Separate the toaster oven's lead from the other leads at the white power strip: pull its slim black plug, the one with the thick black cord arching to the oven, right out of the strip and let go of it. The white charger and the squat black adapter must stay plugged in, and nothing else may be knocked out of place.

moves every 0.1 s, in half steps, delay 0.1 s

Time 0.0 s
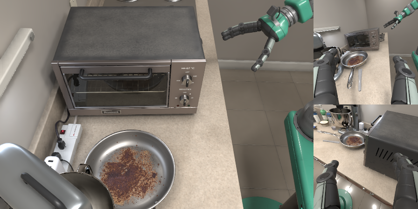C550 R567629416421550465454488588126t500425646i512574647m488574647e659562399 L548631269468507595593522529126t500575645i512426647m488426647e625597214

hold
R492494494500502502500t500506500i500494500m500494500
R483482481504502504500t500512500i500489500m500489500
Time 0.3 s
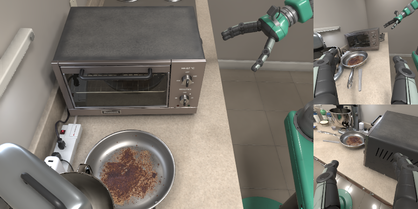C550 R567628415420549465454488588126t500426646i512573647m488573647e659562399 L548631269468507595593522529126t500575645i512426647m488426647e625597214

R472472469506504504500i500489500m500489500
R462468462506506504500t500510499i500489499m500490499
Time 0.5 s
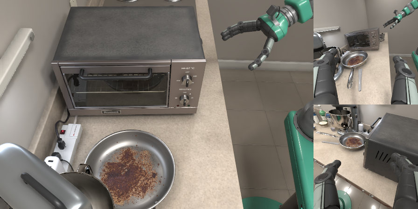C550 R564625413419549467455485588111t500435646i512564647m488564647e661561397 L548631269468507595593522529126t500575645i512426647m488426647e625597214

R458468460506508506500t500507500i500489500m500489500
R456472456506506506500t500506500i500489500m500489500
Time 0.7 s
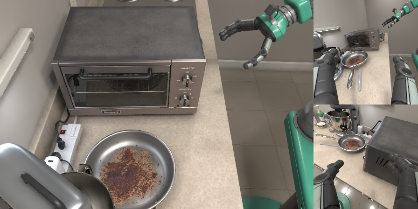C550 R560622409418548470458483589101t500440646i512558647m488558647e663561396 L548631269468507595593522529126t500575645i512426647m488426647e625597214

R456474456506506506500t500505500i500488500m500488500
R456476458506508506500t500506500i500489500m500489500
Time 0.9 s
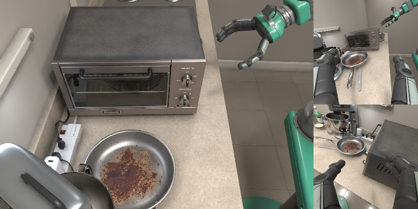C550 R555620404416547472459480589091t500443646i512551647m488551647e665561397 L548631269468507595593522529126t500575645i512426647m488426647e625597214

R454480460506508506500t500507500i500489500m500489500e500498506
R452484460504508506500t500508500i500488500m500488500e488498505
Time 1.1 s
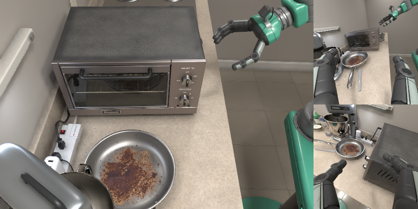C550 R550618400415546475462478590081t500447646i512545647m488545647e664561398 L548631269468507595593522529126t500575645i512426647m488426647e625597214

R450486458504508506500t500509500i500488500m500488500e478496499
R446488453504508506500t500509500i500488500m500488500
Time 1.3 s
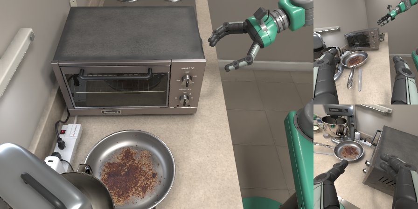C550 R545616396413545477464477590069t500451646i512538647m488538647e662560397 L548631269468507595593522529126t500575645i512426647m488426647e625597214

R438492451506508506500t500509500i500488500m500488500
R432494449504508506500t500509500i500489500m500489500
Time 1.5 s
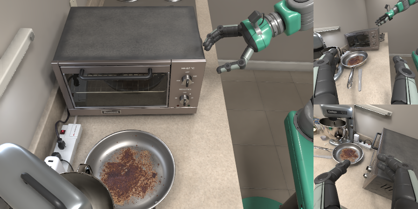C550 R539615391412543480467475591057t500457646i512531647m488532647e658560399 L548631269468507595593522529126t500575645i512426647m488426647e625597214

R436498453504508504500t500511500i500494500m500494500
R444506459502508502500t500512500i500496500m500496500e431504567
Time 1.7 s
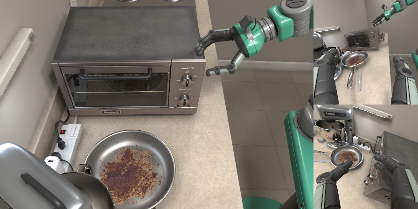C550 R532615386411543482469474591046t500462646i512526647m488526647e652559402 L548631269468507595593522529126t500575645i512426647m488426647e625597214

R448508463502508502500t500512500e429508567
R444506463502508504500t500508498i500492498m500492498e419514552
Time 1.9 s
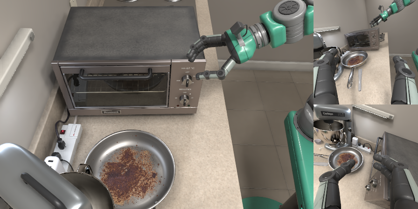C550 R527616382411543484471473592038t500470646i512525647m488525647e645560408 L548631269468507595593522529126t500575645i512426647m488426647e625597214

R426512454502510504500t500502500i500499500m500499500
R412520448500512504500t500502500i500501500
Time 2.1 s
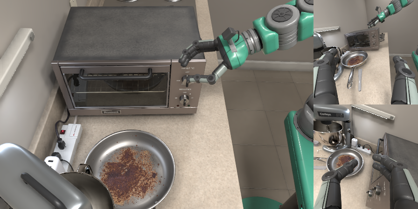C550 R520617378410542487474472592030t500473645i512521646m488521646e635561410 L548631269468507595593522529126t500575645i512426647m488426647e625597214

R406532447500512502500
R404540453500512500500t500502500i500502500
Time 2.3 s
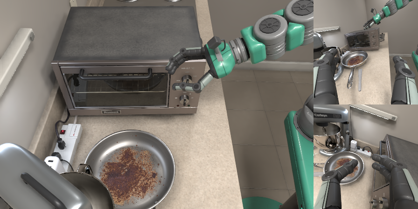C550 R511621373410542490477473593032t500474646i512523647m488523647e623563408 L548631269468507595593522530126t500575645i512426647m488426647e625597214

R404542457498512500500
R406546461496512500500
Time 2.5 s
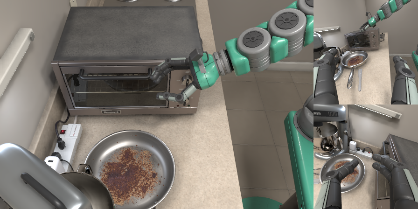C550 R503624370410542493480473594032t500474646i512524647m488523647e617565406 L548631269468507595593522530126t500575645i512426647m488426647e625597214

R405552467496512500500
R405554473496510498500
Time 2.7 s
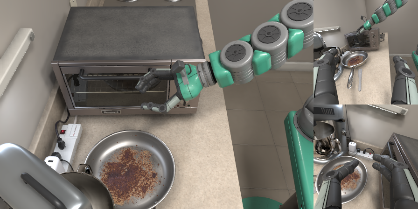C550 R494628366410543496483475595032t500474645i512524646m488523647e606568400 L548631269468507595593522530126t500575645i512426647m488426647e625597214

R407562475496510496500
R407564481494510496500
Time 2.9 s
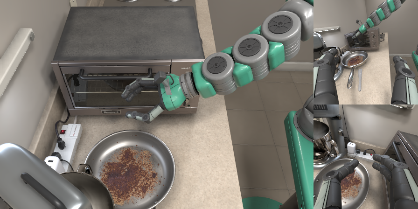C550 R485634363410544498486476596032t500474645i512524646m488524647e596572395 L548631269468507595593522530126t500575645i512426647m488426647e625597214

R409566488494510496500
R410568494492510496500
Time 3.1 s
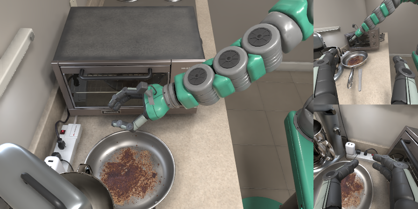C550 R475641361411546500489478597032t500474645i512524646m488524647e587576390 L548631269468507595593522530126t500575645i512426647m488426647e625597214

R412572498492510494500
R414568506492510494500
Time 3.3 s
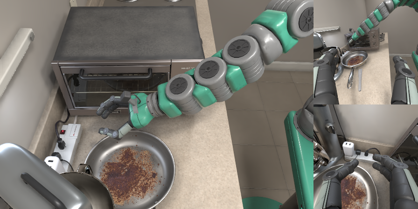C550 R464650360413549502493482598032t500474645i512524646m488524647e574585384 L548631269468507595593522530126t500575645i512426647m488426647e625597214

R421568510494508492500
R433560513494506494500
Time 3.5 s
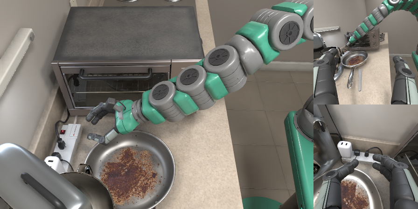C550 R456657361415552504495484599032t500474645i512524646m488524647e566591382 L548631269468507595593522530126t500575645i512426647m488426647e625597214

R443550511494506496500
R455540512494506496500
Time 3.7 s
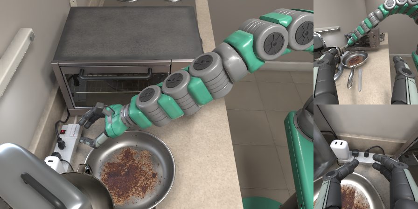C550 R451663362416554505497487599032t500474645i512524646m488524647e561596380 L548631269468507595593522530126t500575645i512426647m488426647e625597214

R465530510
R475518511498502500500
